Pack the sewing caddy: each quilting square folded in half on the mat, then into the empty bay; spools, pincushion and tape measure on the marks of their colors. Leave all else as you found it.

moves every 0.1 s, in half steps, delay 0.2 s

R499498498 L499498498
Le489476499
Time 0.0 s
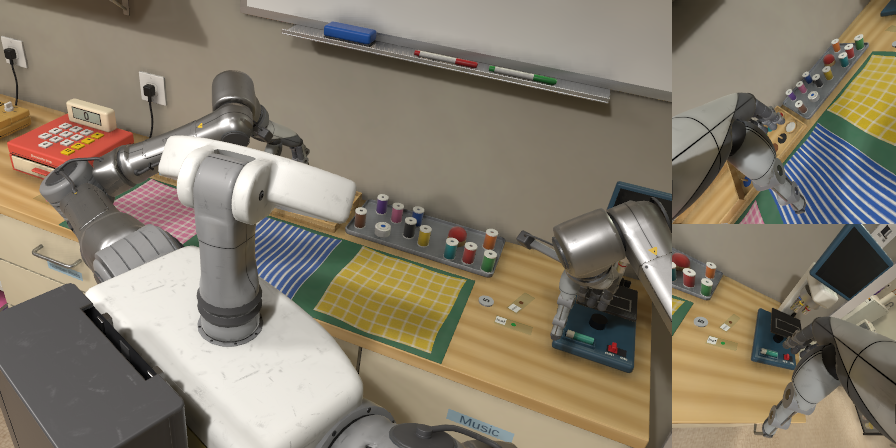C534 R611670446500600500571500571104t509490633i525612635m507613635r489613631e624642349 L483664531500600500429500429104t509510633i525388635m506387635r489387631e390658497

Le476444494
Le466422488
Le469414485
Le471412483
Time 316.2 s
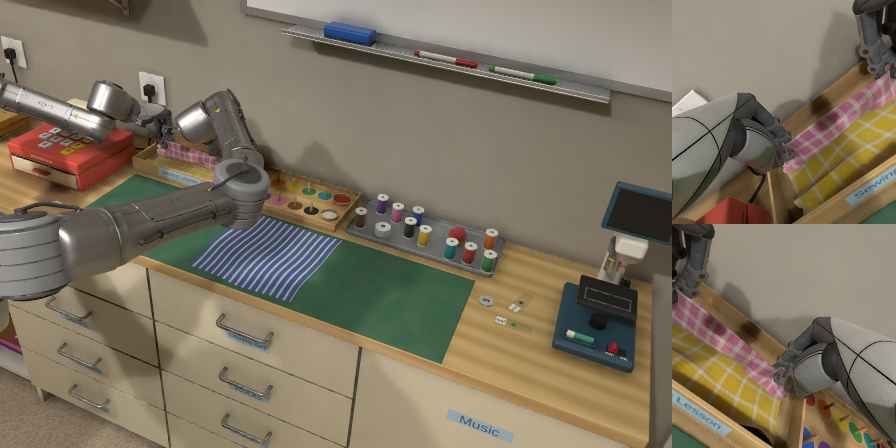C534 R439698605506598518530481594000t518548632i526560637m506557635r489551632e465650492 L397698623510598516452519415000t518452633i525440636m507442635r489449632e299629561

R494510483485500506500t503528485 L494510483487500507500t503471485
R495506489490500503500t503528485 L495506489493500504500t503471485
R497500495t503528485 L497500495497500503500t503471485
Rt503528485 L497496497t503471485
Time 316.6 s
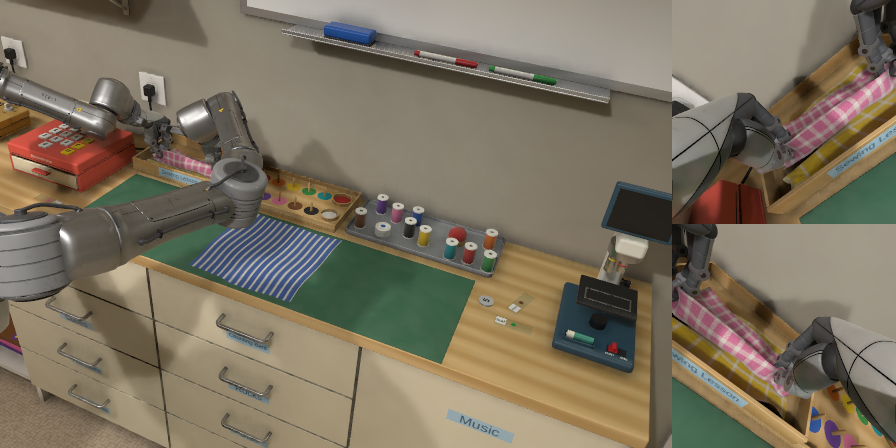C534 R437702601502600506530494595000t518548632i526560637m506557635r489551632e463650493 L396702619504600505451506413000t518452633i525440636m507442635r489449632e301626560

Rt503528485 Lt503471485
Rt503528485 Lt503471485
Rt503528485 Lt503471485
R499498496t502523488i495480491m500492496r500502500 Lt502476487i496519491m499509495r500498500
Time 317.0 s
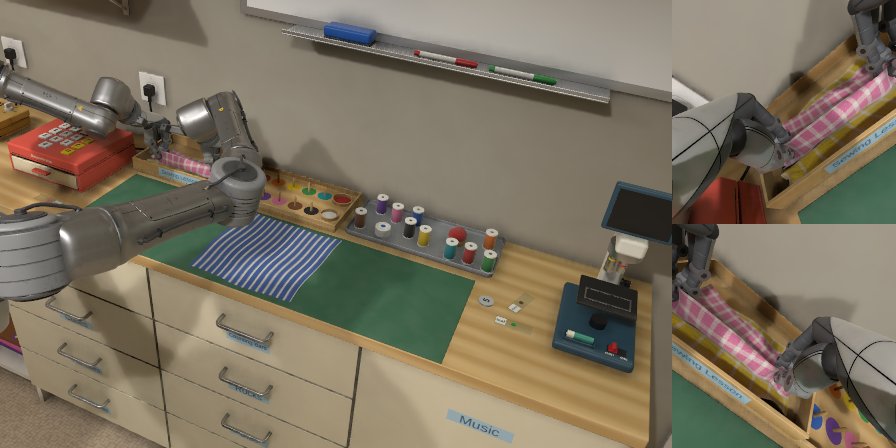C534 R437702601502600505530495595000t518548632i526560637m506557635r489551632e463650493 L395702619503600504451505413000t518452633i526440636m507442635r489449632e302626560

R498498494498500501500t500507497i497493496m500501499r500508500 L497498497498500501500t500493495i498507496m500500498r500492500
R498498492496500501500t498489501i500505498m500510500r500512500 L497498495t498511501i499493499m500491500r500485500
R498498494496500501500t497484502i503507499m500513501r500515500 L497498495497500503500t497516502i499490500m500489501
R498498494496500501500t497481502i502509499m500512501 L497498495t497518502i499489500m500489501r500492499
Rt498489501i501506500m500505500r500508500 L500496494496500501500t498510501i500494500m500495500r500494500
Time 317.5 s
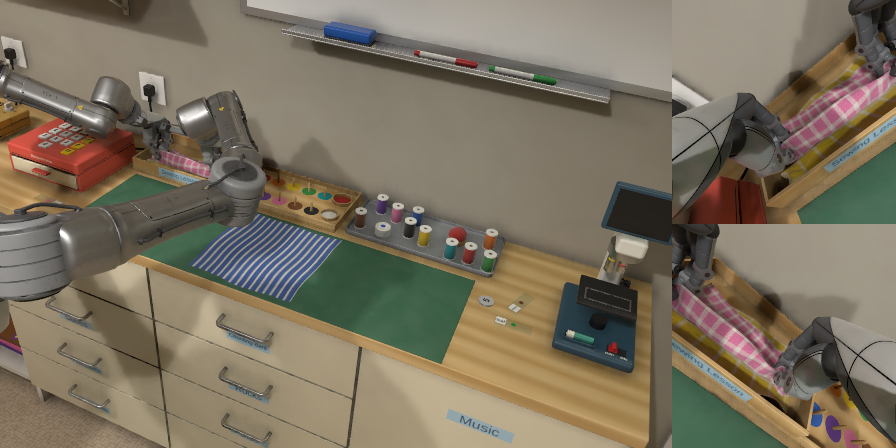C534 R437702600501600502530497595013t516537634i524566635m506567635r489565632e463650493 L395702618501600502451503413014t516463634i525433635m506433635r489435632e302625560

R497492497496500501500t499497500i500502500m500501500 L498494494496500501500t500503500m500499500
R497488497r500502500 L498490494
R499490496498500501500 L499490496499500502500i500501500
R499494496
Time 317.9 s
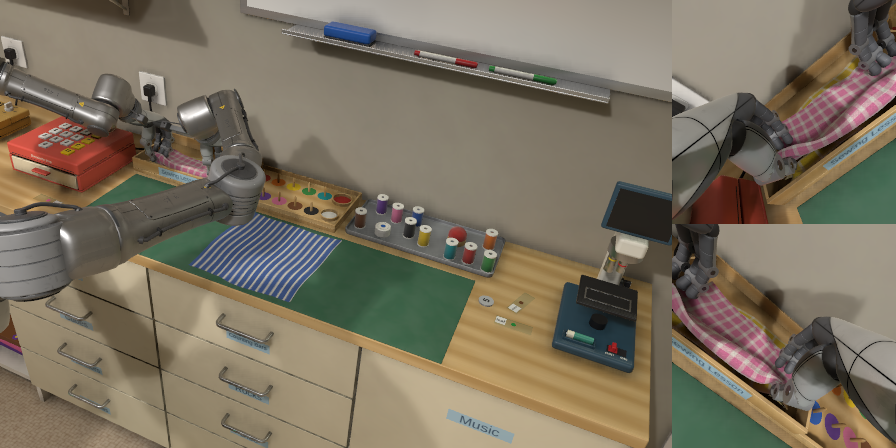C534 R437701599500600500530500595023t515531634i525570635m506570635r489571632e463649494 L395701617501600500451501413023t515468634i525430635m506430635r489430631e302624560

hold
hold
hold
R498496499
R499490498 L499490496
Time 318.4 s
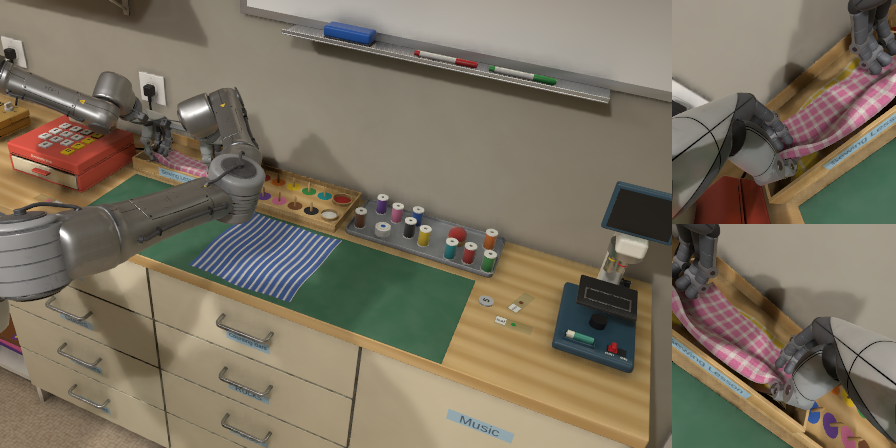C534 R437701599500600500530500595023t515531634i525570635m506570635r489571632e463649494 L395700617500600500450500413022t515469634i525431635m506430635r489430631e303623560

R499482498 L497482497
R499470496 L497470497
R498462494 L499462496
R497458490502500499500 L497458490501500498500e497476497
